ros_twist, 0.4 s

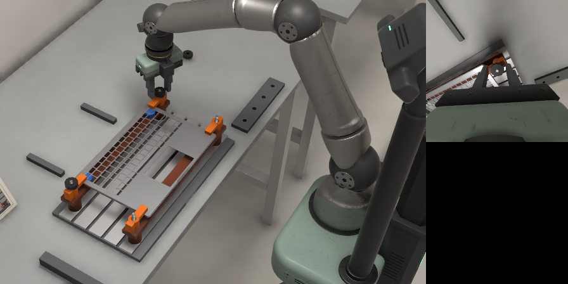R 576 12 102, 0 0 -100, -39 -92 0, 39. Base. Camera -190 1128 1349, 32 -60 -73, -85 -52 5

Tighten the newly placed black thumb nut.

twist: {linear: {x: 0.000, y: 0.000, z: -0.002}, angular: {x: 0.00, y: 0.00, z: 2.22}}
gripper: {position: 0.039}
cmd_vel: {linear: {x: 0.000, y: 0.000}, angular: {z: 0.000}}
